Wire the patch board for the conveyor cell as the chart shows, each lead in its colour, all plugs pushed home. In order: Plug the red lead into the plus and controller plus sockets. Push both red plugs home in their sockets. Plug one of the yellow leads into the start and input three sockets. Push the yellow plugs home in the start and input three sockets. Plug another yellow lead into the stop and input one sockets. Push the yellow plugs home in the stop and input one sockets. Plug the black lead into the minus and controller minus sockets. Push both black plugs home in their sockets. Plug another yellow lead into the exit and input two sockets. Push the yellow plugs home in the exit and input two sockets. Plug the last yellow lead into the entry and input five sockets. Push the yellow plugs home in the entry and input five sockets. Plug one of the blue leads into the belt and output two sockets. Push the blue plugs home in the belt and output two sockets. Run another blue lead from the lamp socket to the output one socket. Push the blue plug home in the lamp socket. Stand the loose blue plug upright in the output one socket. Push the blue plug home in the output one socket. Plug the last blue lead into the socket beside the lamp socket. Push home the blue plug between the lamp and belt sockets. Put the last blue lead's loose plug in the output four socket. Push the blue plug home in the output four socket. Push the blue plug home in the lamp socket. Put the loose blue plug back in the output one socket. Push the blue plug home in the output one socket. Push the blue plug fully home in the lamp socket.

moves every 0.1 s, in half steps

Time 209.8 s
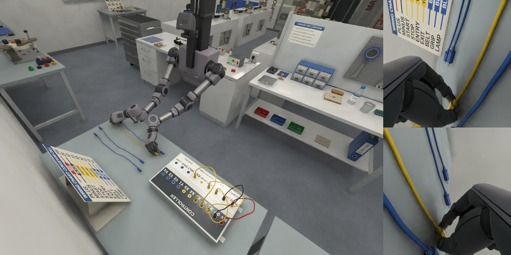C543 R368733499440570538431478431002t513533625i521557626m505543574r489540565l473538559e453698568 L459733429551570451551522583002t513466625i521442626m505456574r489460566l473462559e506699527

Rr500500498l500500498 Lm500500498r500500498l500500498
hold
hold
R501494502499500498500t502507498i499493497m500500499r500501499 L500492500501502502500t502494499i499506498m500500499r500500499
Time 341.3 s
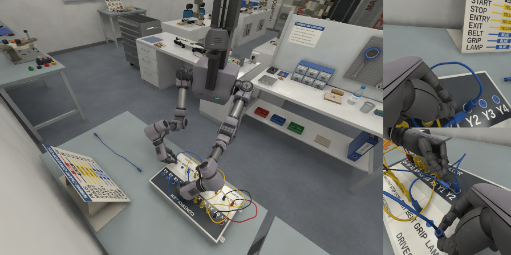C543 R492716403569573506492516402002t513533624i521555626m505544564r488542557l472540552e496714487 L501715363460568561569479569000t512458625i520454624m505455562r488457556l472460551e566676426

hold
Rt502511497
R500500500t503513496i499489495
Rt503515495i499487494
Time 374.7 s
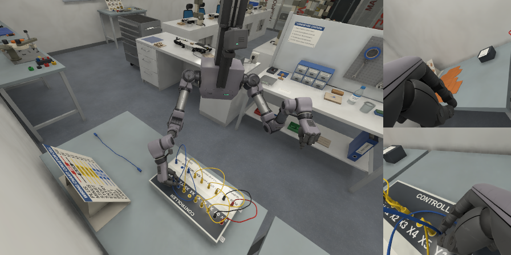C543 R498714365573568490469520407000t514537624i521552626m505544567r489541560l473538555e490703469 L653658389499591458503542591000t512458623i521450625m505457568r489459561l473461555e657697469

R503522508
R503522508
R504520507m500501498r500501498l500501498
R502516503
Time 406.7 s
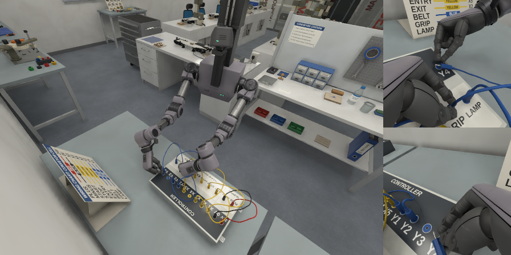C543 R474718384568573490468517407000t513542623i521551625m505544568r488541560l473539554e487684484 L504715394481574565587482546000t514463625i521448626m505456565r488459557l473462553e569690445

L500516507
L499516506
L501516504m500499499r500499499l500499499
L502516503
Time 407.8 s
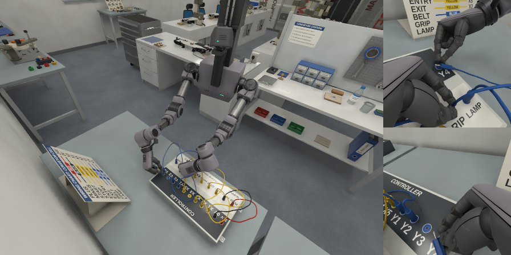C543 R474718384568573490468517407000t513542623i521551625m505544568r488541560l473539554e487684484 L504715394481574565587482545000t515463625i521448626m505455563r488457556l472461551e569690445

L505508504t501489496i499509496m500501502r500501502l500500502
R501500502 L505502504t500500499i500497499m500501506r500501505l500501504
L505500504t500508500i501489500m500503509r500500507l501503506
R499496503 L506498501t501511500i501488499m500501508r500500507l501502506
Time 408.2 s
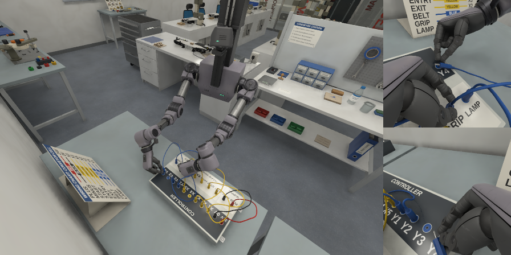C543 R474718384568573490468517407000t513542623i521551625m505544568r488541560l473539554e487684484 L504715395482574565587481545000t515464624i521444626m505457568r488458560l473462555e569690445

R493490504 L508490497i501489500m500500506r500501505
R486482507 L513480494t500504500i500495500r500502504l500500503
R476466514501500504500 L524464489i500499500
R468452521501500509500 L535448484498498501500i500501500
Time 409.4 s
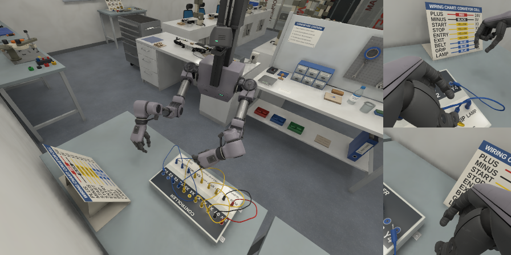C543 R454687400527596492459504409013t514527624i522566626m505544574r489540566l473538560e489683483 L523684389466572560582491557010t515470624i522435625m505457574r489460567l472458564e584691437

R486438533506502537500i500499500 L573408475488478503500l501506494
R486438533506504537500 L576398473482474502500t500501500r500502497l501507489
R523524480498498487500 L506508494498502497500r500501498l502510484 B500500500
Lr500500499l501505481
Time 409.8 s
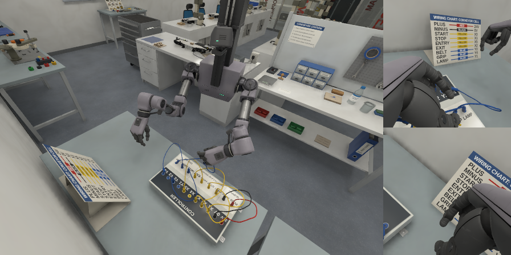C543 R454683403518598494458502409012t515527624i522565626m505544574r489540566l473538560e491681481 L527681389463567564583492556012t515473624i522435625m505457574r489460566l473464566e591690435

R510540479499498481500 L483532497l500502478
Ll500499491
R505504497 Ll499498494
hold
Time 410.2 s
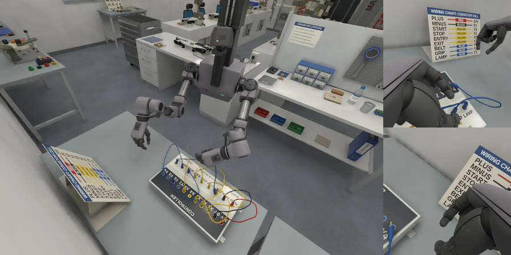C543 R453683402520598493458502409012t515527624i522565626m505544574r489540566l473538560e490682482 L527680389463569562582493557012t515473624i522435625m505457574r489460567l473463553e588691436

Ll500499499
Ll500500501
Ll500500502
Ll500500503
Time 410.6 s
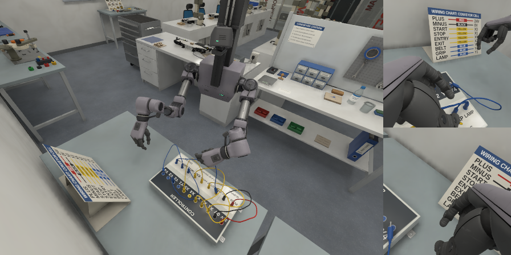C543 R453683402520598493458502409012t515527624i522565626m505544574r489540566l473538560e490682482 L527680388463570561581493557012t515473624i522435625m505457574r489460567l473462555e588691436

hold
Ll500500503
Ll500500503
hold
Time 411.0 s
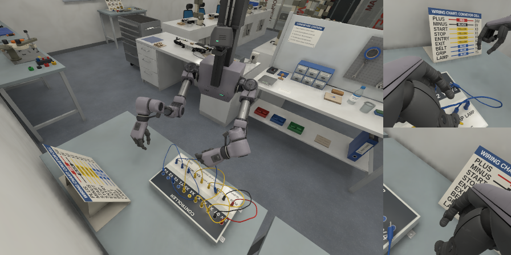C543 R453683402520598493458502409012t515527624i522565626m505544574r489540566l473538560e490682482 L527680388463570561581493558012t515473624i522435625m505457574r489460567l473462559e588690436

Lr500500499l500500502
hold
hold
hold
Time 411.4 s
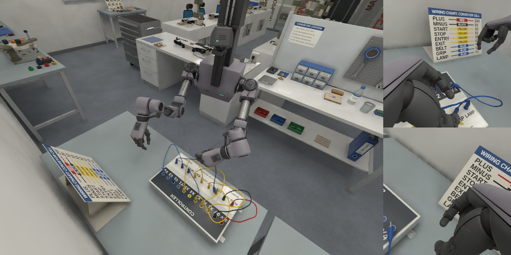C543 R453683402520598493458502409012t515527624i522565626m505544574r489540566l473538560e490682482 L527680388463570561581493558012t515473624i522435625m505457574r489460566l473462560e588690436

Lr500501499
hold
hold
Lr500500499l500500499
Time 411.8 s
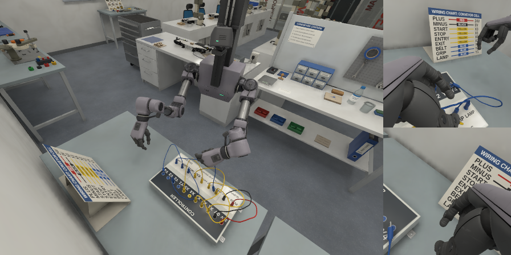C543 R453683402520598493458502409012t515527624i522565626m505544574r489540566l473538560e490682482 L527680388463570561581493558012t515473624i522435625m505457574r489461566l473462560e588690436

hold
hold
hold
hold
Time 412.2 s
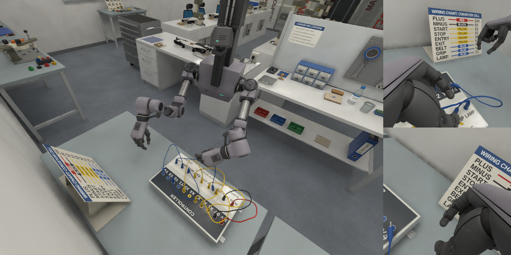C543 R453683402520598493458502409012t515527624i522565626m505544574r489540566l473538560e490682482 L527680388463570561581493558012t515473624i522435625m505457574r489460565l473462560e588690436

R501500502
R502500518496498493500
R506502537490496485500
R507504560483494478500
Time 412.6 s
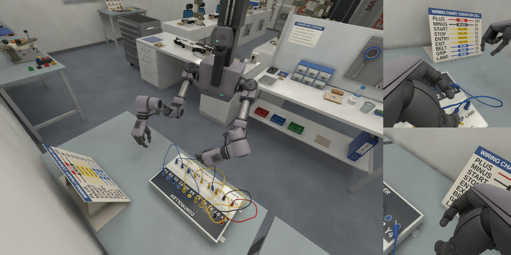C543 R454683407526596489460500409012t515527624i522565626m505544574r489540566l473538560e488686484 L526680388463570561581493558012t515473624i522435625m505457574r489460565l473462560e588690436

R508504577479492473500 Lr500499500
R507504587477490470500
R508504591478488467500
R506502592478488467500 Lr500500501
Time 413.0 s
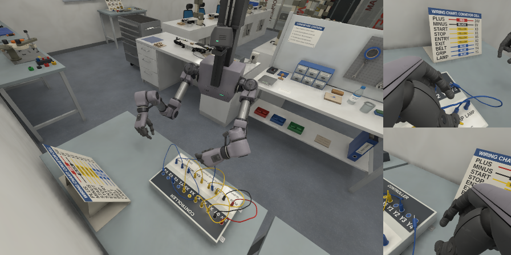C543 R457684424545586476465493407012t515527624i522565626m505544574r489540566l473538560e478701500 L527680388463570561581493558012t515473624i522435625m505457574r489459566l473462560e588690436

R505504593479488468500
R503504580482490473500
R502502564486492478500
R502500535491496487500
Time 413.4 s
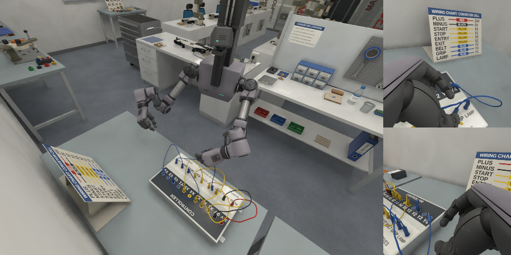C543 R458684439559575470469487406012t515527624i522565626m505544574r489540566l473538560e463710526 L527680388463570561581493558012t515473624i522435625m505457574r489460566l473462560e588690436

Lr500501500
hold
hold
hold
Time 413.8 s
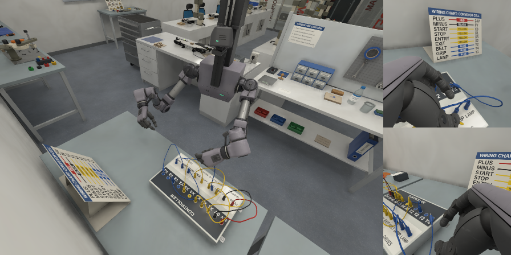C543 R458684439561573470469487406012t515527624i522565626m505544574r489540566l473538560e461710530 L527680388463570561581493558012t515473624i522435625m505457574r489460566l473462560e588690436

hold
R499502496501498497500t500498501i500503500 L496494498500498500500
R501502490 L491488497501494497500
R499504484503498498500t500498500 L483480497499492496500l500500499
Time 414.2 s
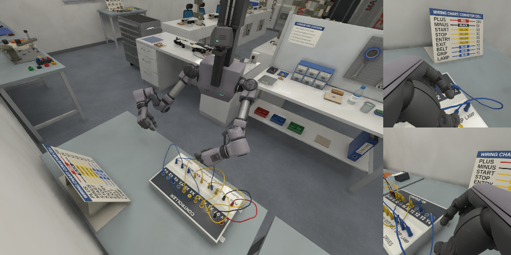C543 R458684438562573470470487406015t515526625i522568626m505544574r489540566l473538560e461710529 L525679388462570560580492560012t515473624i522435625m505457574r489460566l473462560e587690436

R500506478504496499500 L476476497497492495500
R500508471506494498500 L466468499493492493500
R499508467506494498500 L458464502491494489500r500499500
R498508465506494498500 L450462505488496489500
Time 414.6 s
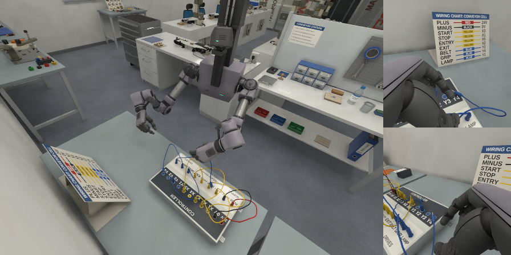C543 R458686432564573476473492404016t515525624i522568626m505544574r489540566l473538560e464708521 L518673388464575555576490564012t515473624i522435625m505457574r489460566l473462560e578685437

R498510468506494498500 L448466506484498487500
R498510468506496498500 L446468510479500487500
R499510469506496498500 L447472511477502487500
R498506472506496498500 L450478512474508486500
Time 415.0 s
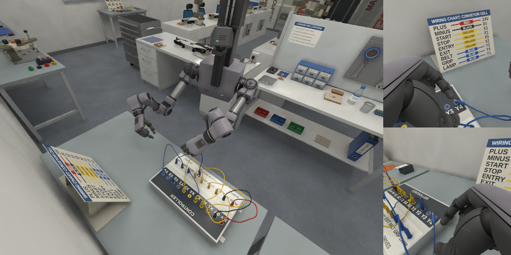C543 R457688426566573482477497403016t515525624i522568626m505544574r489540566l473538560e466705513 L507667389471585544576493564012t515473624i522435625m505457574r489459566l473462560e565677440

R499506477504496499500 L456488510475514488500
R498506479504496499500 L465492512474520491500
R499504484 L475498509478522493500
R501504487502498499500 L479498509481524493500r500501500
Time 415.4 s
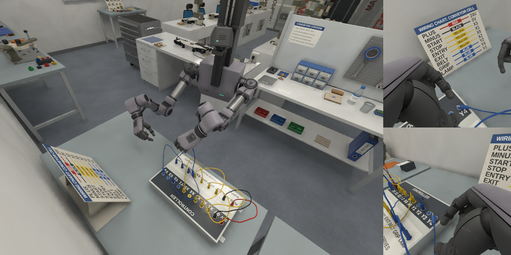C543 R457689422567573486480500402016t515525624i522568626m505544574r489540566l473538560e467702508 L501666391482593533584498554012t515473624i522435625m505457574r489459566l473462559e558672444

R501504487502498499500 L481500511481526493500
R498502487 L482500509481526496500
R498504487502498499500 L482500509482528498500
R499504488504498499500 L482500509482526498500
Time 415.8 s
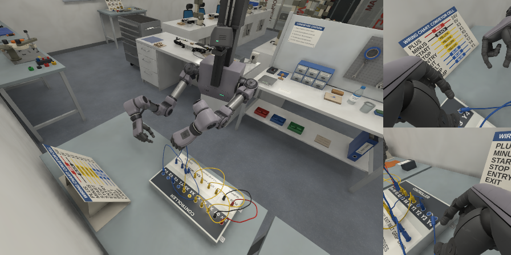C543 R457690420568572488481501402016t515525624i522568626m505544574r489540566l473538560e468700506 L497666393490597523593501537012t515473624i522435625m505457574r489460566l473462559e554669446

R499504488 L482500509483526499500
R498502487502498499500 L482500509486528500500
R498504487502498499500 L483500511486528500500
R499504488503498501500 L483502511486528500500
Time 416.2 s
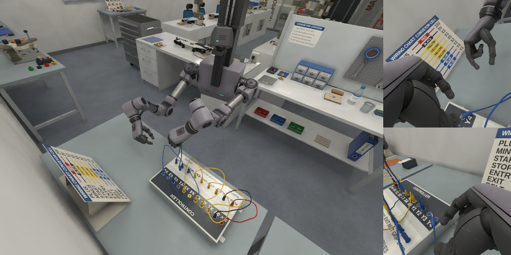C543 R457690417569572490483503402016t515525624i522568626m505544574r489540566l473538560e468697503 L494667395494599513598504517012t515473624i522435625m505457574r489460566l473462559e552667447

R499504488503498501500 L483502511485528503500
R499504488503498498500 L485502510488528503500
R499504488503498498500 L485500510488530503500
R499502488 L485500510488530503500
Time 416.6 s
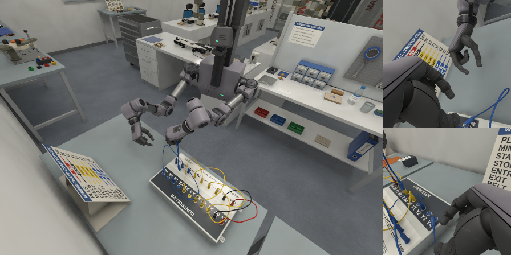C543 R457691415569572493484506401016t515525624i522568626m505544574r489540566l473538560e469695501 L491667396494600505600507496012t515473624i522435625m505457574r489460566l473462559e551665447

R499502488502498499500 L485500510488530503500l500500501
R498504487502498499500 L485502510491530504500
R498504487503498501500 L487502509492532506500
R498504487503498501500 L488502511492532506500
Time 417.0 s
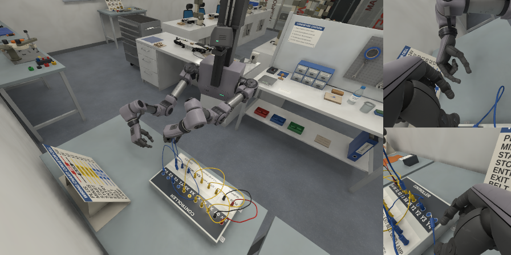C543 R456692413570572495486507401016t515525624i522568626m505544574r489540566l473538560e469692498 L488668398491600500596509474012t515473624i522435625m505457574r489460566l473462560e551663447

R498504487504498499500 L489502509492530506500
R498504487503498498500 L488502511492530506500
R498504487502498499500 L488504511493530504500
R500506486502496499500 L488502511494532506500
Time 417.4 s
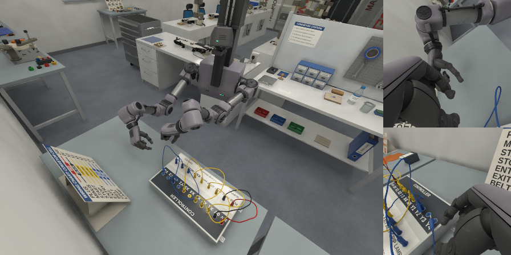C543 R456693410571571498488509401016t515525624i522568626m505544574r489540566l473538560e469689496 L485668400487599497588510453012t515473624i522435625m505457574r489460566l473462560e551660447

R499504484 L489502509494530506500
R498504487504498499500 L490502507496528505500
R498502489 L493500507498524504500
R499504491 L494500506498520504500
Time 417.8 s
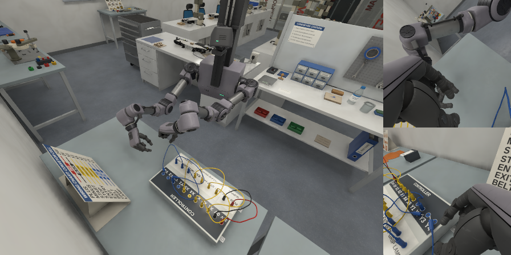C543 R456694407571570501489512401016t515525624i522568626m505544574r489540566l473538560e469685493 L483668402483598497577511437012t515473624i522435625m505457574r489460566l473462560e551654445

R499502491502498499500 L496500505499514503500
R498502494 L497502502498510501500
L498500501498508501500
hold
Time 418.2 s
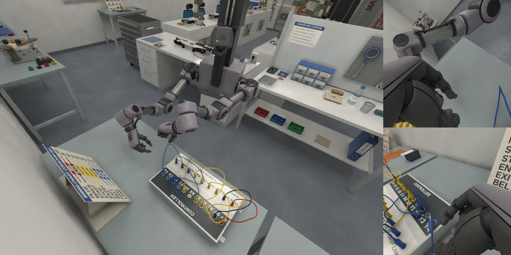C543 R455694406571570502490512401016t515525624i522568626m505544574r489540566l473538560e469682492 L482668403482598497572511431012t515473624i522435625m505457574r489460566l473462560e551651445

hold
L500500500
hold
hold
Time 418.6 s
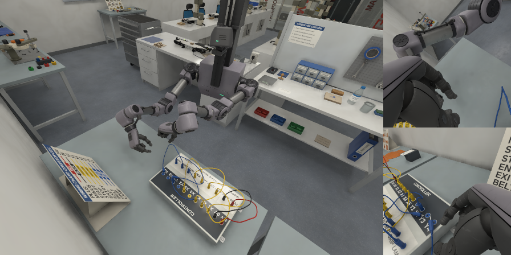C543 R456694406571570502490512401016t515525624i522568626m505544574r489540566l473538560e469682492 L482668403482598497572511431012t515473624i522435625m505457574r489460566l473462560e551651445

hold
hold
hold
hold
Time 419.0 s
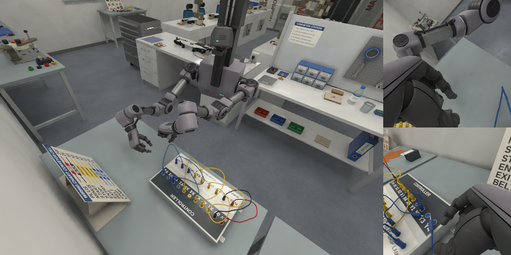C543 R456694406571570502490512401016t515525624i522568626m505544574r489540566l473538560e469682492 L482668403482598497572511431012t515473624i522435625m505457574r489460566l473462560e551651445

hold
hold
hold
hold
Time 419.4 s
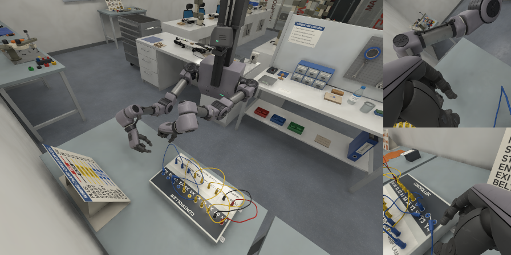C543 R456694406571570502490512401016t515525624i522568626m505544574r489540566l473538560e469682492 L482668403482598497572511431012t515473624i522435625m505457574r489460566l473462560e551651445

hold
hold
hold
hold
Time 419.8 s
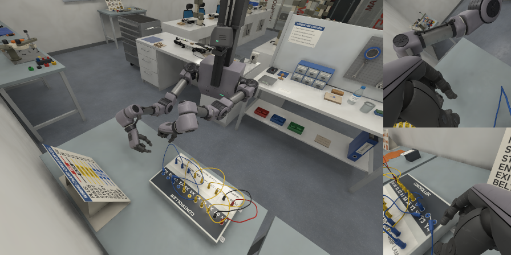C543 R456694406571570502490512401016t515525624i522568626m505544574r489540566l473538560e469682492 L482668403482598497572511431012t515473624i522435625m505457574r489460566l473462560e551651445

hold
hold
hold
hold
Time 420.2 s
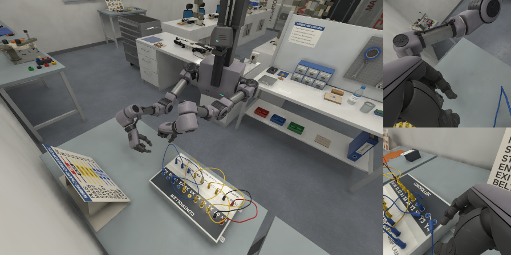C543 R456694406571570502490512401016t515525624i522568626m505544574r489540566l473538560e469682492 L482668403482598497572511431012t515473624i522435625m505457574r489460566l473462560e551651445

hold
hold
hold
hold
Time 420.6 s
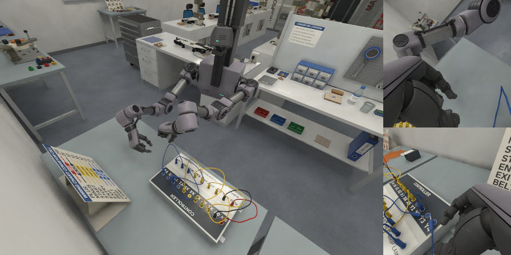C543 R456694406571570502490512401016t515525624i522568626m505544574r489540566l473538560e469682492 L482668403482598497572511431012t515473624i522435625m505457574r489460566l473462560e551651445

hold
hold
hold
hold
